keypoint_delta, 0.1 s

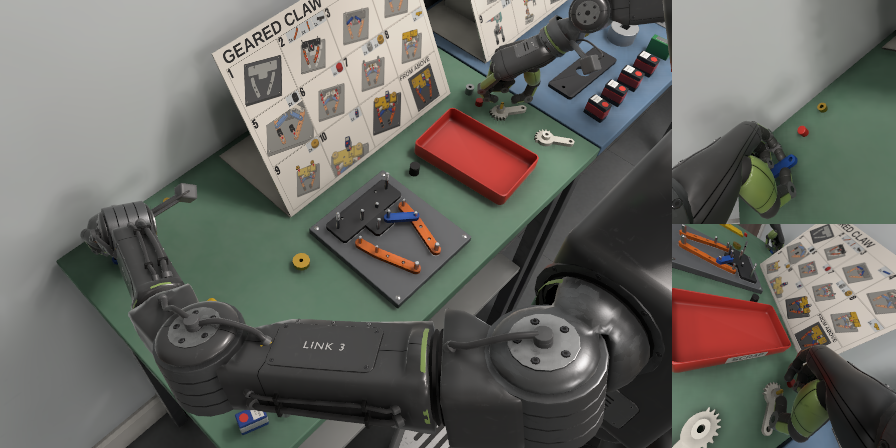R 315 885 890, -3 100 -1, -100 -3 -2, 12, tips 18 28 106, 17 66 108, 6 43 74, -10 40 66, -21 39 60. L -331 919 579, 1 100 -1, 66 -1 -75, 3, tips 18 -34 106, 18 -59 108, 7 -44 67, -10 -40 59, -21 -39 54. Base. Camera 915, 0 82 57, 100 0 0

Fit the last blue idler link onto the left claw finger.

R500500500504500500495500500t500500500i500500500m500500501r500500500l500500500 L501476500498501504504501497t500497499i501505498m500500497r500499498l500499498 B500500500
